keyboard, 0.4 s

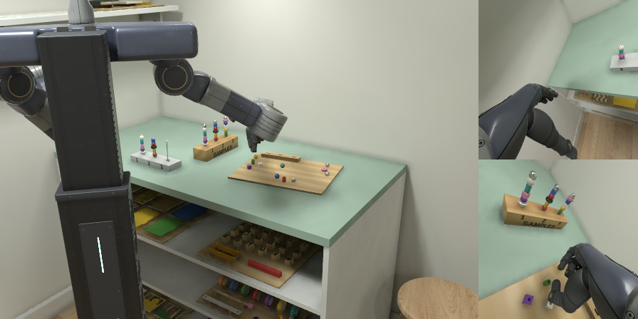R 36 620 1706, -1 100 3, -17 -4 99, 10, tips 18 29 107, 18 65 108, 7 43 74, -10 40 66, -21 39 59. L -641 465 1595, 0 100 0, 17 0 -99, 96, tips 15 12 123, 21 -106 124, 4 -106 125, -13 -107 122, -28 -104 102. Base. Camera 683, -1 36 93, 100 2 0

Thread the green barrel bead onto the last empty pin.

R> d8 f4 s1 x1
